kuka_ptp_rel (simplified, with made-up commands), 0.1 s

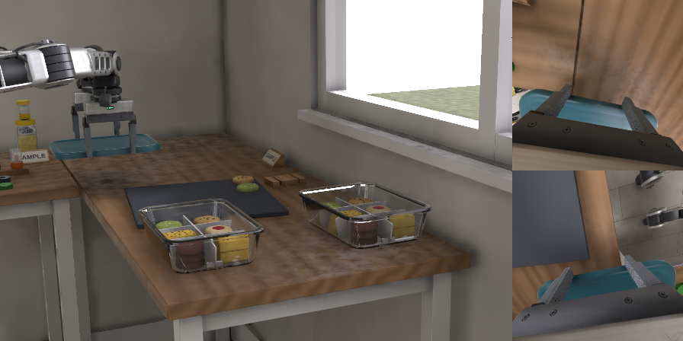R joints 94 -11 -102 45 -78 85 -27, 519 75 892, 0 -1 -100, -99 14 0, 93. L joints 86 41 -85 70 86 -92 -70, 549 287 892, 0 1 -100, 99 -14 0, 93. Torso joints 353. Base. Camera -51 -1752 1268, 45 86 -22, 88 -47 -3

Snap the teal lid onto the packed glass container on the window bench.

R: PTP_REL {A1 -0.03, A2 -0.08, A3 -0.01, A4 -0.16, A5 0.00, A6 0.02, A7 -0.08}
R: GRIP(92.9)
L: PTP_REL {A1 -0.02, A2 -0.02, A3 0.00, A4 -0.08, A5 0.01, A6 0.02, A7 -0.06}
L: GRIP(93.1)
